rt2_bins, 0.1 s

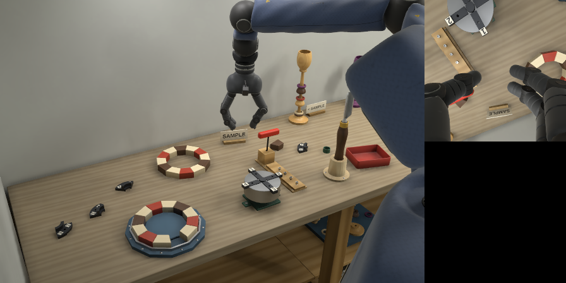R 763 -544 1034, 0 1 -100, 81 59 0, 44, tips 0 -34 176, 15 32 178, -15 32 178. Base. Camera -27 530 1717, 57 -66 -49, -76 -65 0

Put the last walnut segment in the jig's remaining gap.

0 128 109 128 129 128 119 182 128 128 128 128 128 128 128 128 128 128 128 128
